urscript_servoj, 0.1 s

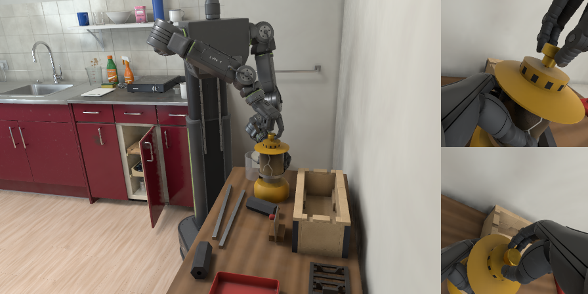R joints 101 17 -124 87 70 -34 56, 586 -1 223, -2 -1 -100, 86 51 -2, 26, tips 12 22 104, 20 60 105, 5 61 105, -9 36 47, -18 35 43. L joints 14 4 -39 85 137 46 -47, 586 4 120, 67 -57 -47, -65 -76 -1, 75, tips 13 4 104, 18 -83 105, 4 -83 105, -10 -80 103, -24 -79 90. Torso joints 815. Base. Camera 1563 -507 624, -88 30 -37, 34 94 -5
servoj([1.7687, 0.2967, -2.1590, 1.5208, 1.2211, -0.5986, 0.9842]) # right
rq_move(171) # right
set_thumb([0.012, 0.022, 0.104]) # right
set_index([0.020, 0.060, 0.105]) # right
set_middle([0.005, 0.061, 0.105]) # right
set_ring([-0.009, 0.036, 0.047]) # right
set_little([-0.018, 0.035, 0.043]) # right
servoj([0.2452, 0.0671, -0.6863, 1.4857, 2.3926, 0.7976, -0.8201]) # left
rq_move(19) # left
set_thumb([0.013, 0.004, 0.104]) # left
set_index([0.018, -0.083, 0.105]) # left
set_middle([0.004, -0.083, 0.105]) # left
set_ring([-0.010, -0.080, 0.103]) # left
set_little([-0.024, -0.079, 0.090]) # left
set_torso([0.815])
set_base([0.000, 0.000, 0.0000])

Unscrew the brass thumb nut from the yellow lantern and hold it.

servoj([1.7285, 0.1976, -2.0887, 1.5161, 1.0308, -1.0192, 1.6421]) # right
rq_move(176) # right
set_thumb([0.013, 0.023, 0.104]) # right
set_middle([0.005, 0.059, 0.105]) # right
set_little([-0.018, 0.034, 0.043]) # right
servoj([0.2454, 0.0661, -0.6850, 1.4792, 2.3932, 0.7936, -0.8158]) # left
rq_move(67) # left
set_thumb([0.010, -0.012, 0.106]) # left
set_index([0.018, -0.075, 0.106]) # left
set_middle([0.004, -0.078, 0.105]) # left
set_ring([-0.011, -0.077, 0.103]) # left
set_base([0.000, 0.000, -0.0001])
